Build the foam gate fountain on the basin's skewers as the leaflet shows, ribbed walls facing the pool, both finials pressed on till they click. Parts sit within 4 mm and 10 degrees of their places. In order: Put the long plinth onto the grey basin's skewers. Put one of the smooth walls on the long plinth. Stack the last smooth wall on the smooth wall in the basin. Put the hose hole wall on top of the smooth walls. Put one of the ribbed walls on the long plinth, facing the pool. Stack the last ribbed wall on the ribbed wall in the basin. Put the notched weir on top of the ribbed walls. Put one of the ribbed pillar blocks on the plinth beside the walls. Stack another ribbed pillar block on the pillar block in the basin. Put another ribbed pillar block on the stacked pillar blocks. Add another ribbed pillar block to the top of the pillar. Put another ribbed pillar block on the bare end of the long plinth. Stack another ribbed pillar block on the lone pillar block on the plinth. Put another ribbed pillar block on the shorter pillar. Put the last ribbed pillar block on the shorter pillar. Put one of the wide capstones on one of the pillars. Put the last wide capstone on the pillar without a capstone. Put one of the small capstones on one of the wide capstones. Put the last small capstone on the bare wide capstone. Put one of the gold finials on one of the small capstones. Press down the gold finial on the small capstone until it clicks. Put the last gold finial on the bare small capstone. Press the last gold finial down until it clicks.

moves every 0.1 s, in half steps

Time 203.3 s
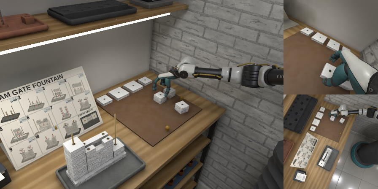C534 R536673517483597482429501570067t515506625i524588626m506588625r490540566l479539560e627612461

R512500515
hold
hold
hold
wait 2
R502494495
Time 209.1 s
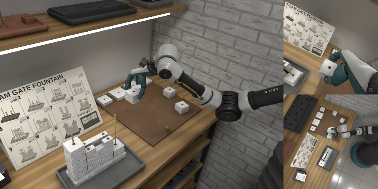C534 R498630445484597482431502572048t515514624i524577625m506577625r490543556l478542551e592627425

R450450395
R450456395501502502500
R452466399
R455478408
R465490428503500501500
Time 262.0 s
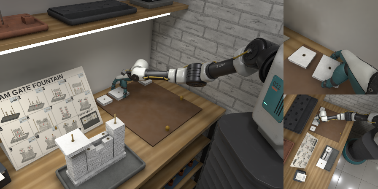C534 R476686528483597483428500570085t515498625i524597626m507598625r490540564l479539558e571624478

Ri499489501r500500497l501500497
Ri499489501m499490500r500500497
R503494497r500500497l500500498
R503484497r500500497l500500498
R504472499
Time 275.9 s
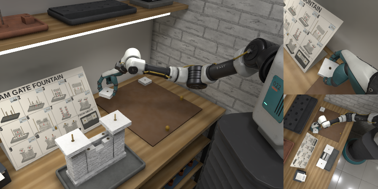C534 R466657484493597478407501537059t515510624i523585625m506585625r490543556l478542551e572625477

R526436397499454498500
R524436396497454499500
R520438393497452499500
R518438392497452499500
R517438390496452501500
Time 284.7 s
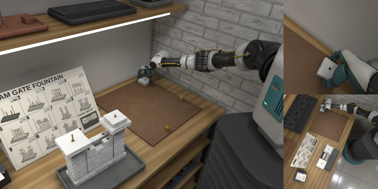C534 R515687568500600500429500570075t515502624i523592625m506592625r490540566l479539560e581612491

Rm500488500
Rt500505500i500498500m500498500
Rt501513499i500497500m500497499r500500497l500500498
Rt501521498i499493500m500493499
Ri499491500m500491499r500500497l501500497
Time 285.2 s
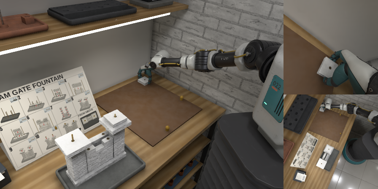C534 R515687568500600500429500570061t515510624i524586625m506586625r490540564l479539558e581612491

Rt501521498i499487499m500488498r500500497
R503492492r500500497l501501498
R504482494r500500497l500500498
R502470495r500500497l500500498
R502454495
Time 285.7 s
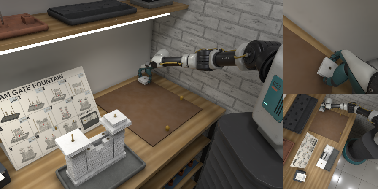C534 R515684568500600500429500570059t515510624i523584625m506584625r490540560l479540555e584611493

R503446492r500501497l500501498
R504442494
R504446494
R502464493r499501499l500501498
R502484493
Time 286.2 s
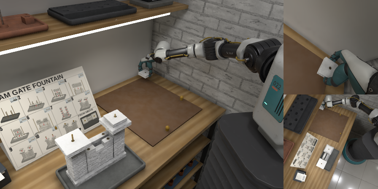C534 R515673568500600500429500570059t515510624i523584625m506584625r490541557l479541552e591598500

hold
Rr500502499
hold
R504494494
R494492479499496498500
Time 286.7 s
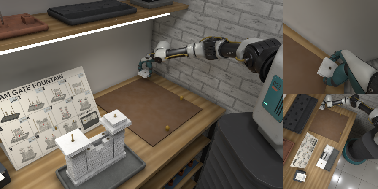C534 R515673568500600500429500570059t515510624i523584625m506584625r490543556l478541551e591598500

R474486455498488494500
R454480428496482491500
R442476407496476491500
R440474397496474491500
R443470393495474493500
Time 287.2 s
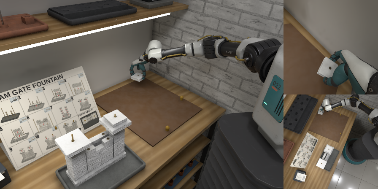C534 R502669547508600498417508556059t515510624i523584625m506584625r490543556l478541551e590597501

R449466391494474496500
R452464390496472495500
R456464388495472498500
R460462387496472500500
R465460389497472503500
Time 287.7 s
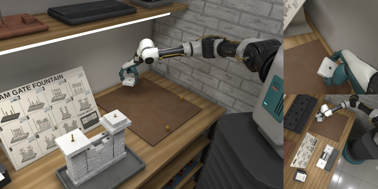C534 R491660519511599497406511533059t515510624i523584625m506584625r490543556l478541551e589597500

R467460388495472504500
R467460388495474504500
R464462385495474504500
R464462385497472503500
R462462386497472503500
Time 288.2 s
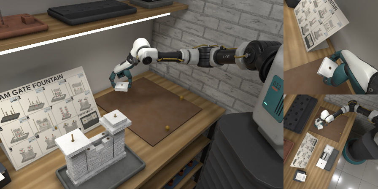C534 R482651490508600496401509509059t515510624i523584625m506584625r490543556l478541551e584608495

R462462386498474505500
R462464386498474505500
R463464390499474503500
R462462386499474503500
R464462387499474503500
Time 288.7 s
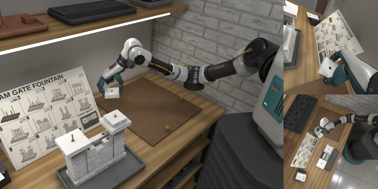C534 R473642461506600496401505486059t515510624i523584625m506584625r490543556l478541551e568626474

R464462385498474505500
R465462389499474503500
R465464389499474503500
R464462387499474503500
R464464387500474504500
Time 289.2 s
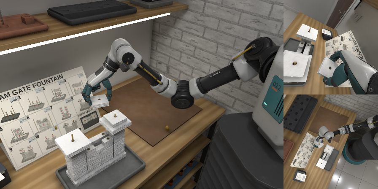C534 R463633432504600496407503464059t515510624i523584625m506584625r490543556l478541551e550630445

R466464386500474504500
R470468385499476503500
R470472385500476504500
R468474381501476504500
R471482387501476504500
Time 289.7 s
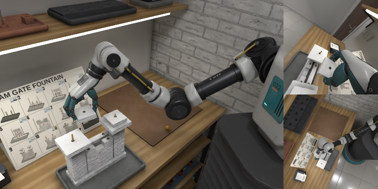C534 R455627402503600497417500444059t515510624i523584625m506584625r490543556l478541551e540622419

R470490389503478503500
R473498410503482503500
R480500433501488504500
R489500461501492504500
R498498484
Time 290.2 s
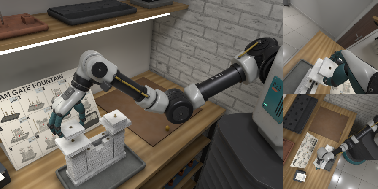C534 R450627385501600499425500434059t515510624i523584625m506584625r490543556l478541551e536614405

hold
hold
hold
hold
R504502499
R506510500
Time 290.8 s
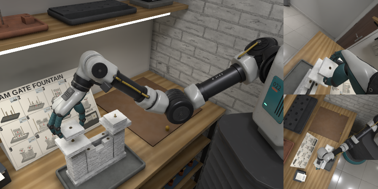C534 R450628385500600499425500434059t515510624i523584625m506584625r490543556l478541551e536614404

R506516500
R504518499
R504520499502500499500
R504522499
R504526499
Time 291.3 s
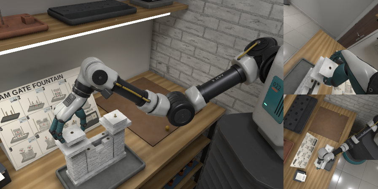C534 R450633385501600500425500434059t515510624i523584625m506584625r490543556l478541551e538617404

R504530499
R504524499
R502512499
hold
hold
Rt501516499i500492500m500492499
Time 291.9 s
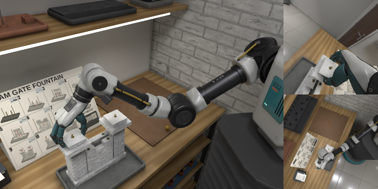C534 R450638385501600500425500434059t515510624i523584625m506584625r490543556l478541551e539619405

Rt500505500i500497500m500497500
R504498499t500499500i500501500m500501500
Rt500497500i500503500m500503500
Rt500496500i500505500m500505500
Rt500493500i500507500m500507500r500498504l500500503
Rt500495500i500504500m500507500r500499503l500499503
Rm500506500r500498507l501498506
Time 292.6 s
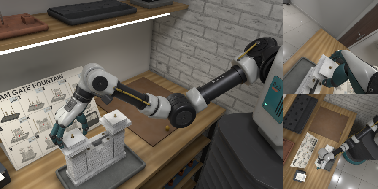C534 R450638385501600500425500434075t515502624i524592625m506592625r490542559l478541553e539619405

R501494497r500499504l500499503
R497482503m500502501r500500504
R493468509t500501500m500499501r500500502l500500502
R490450513m500497500r500500502
R490440513m500496500r500500502
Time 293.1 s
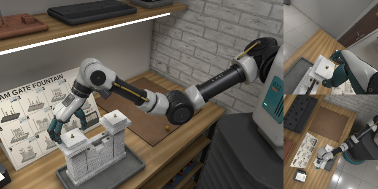C534 R449633387501600500425500434076t515502624i524592625m506594626r490541564l478540558e537616406

R493434509r500500502l501500501
R496438506r500499501l501500501
R501460502
hold
hold
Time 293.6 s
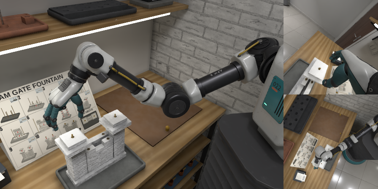C534 R447622388501600500425500434074t515502624i524592625m506591626r490540566l479540559e533610407

hold
B500502498
B499510493
B497522484
B496534476
B495543469
